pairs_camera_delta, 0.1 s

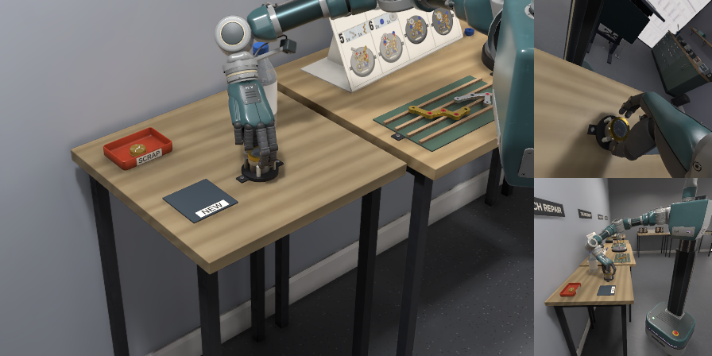R -13 -50 1694, 1 83 56, 31 53 -79, 54, tips 15 12 124, 24 81 125, 7 81 125, -10 40 66, -22 39 60. Base. Camera 946, -1 -83 -56

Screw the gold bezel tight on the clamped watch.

position x=+0 y=-1 z=+1 rotation rx=+0.1 ry=-23.3 rz=-16.4 grip=-1 thumb thumb_x=+0 thumb_y=+0 thumb_z=+0 index index_x=+0 index_y=+0 index_z=+0 middle middle_x=+0 middle_y=+0 middle_z=+0 ring ring_x=+0 ring_y=+0 ring_z=+0 little little_x=+0 little_y=+0 little_z=+0 | base forward=+0 left=+0 turn_left=+0.0
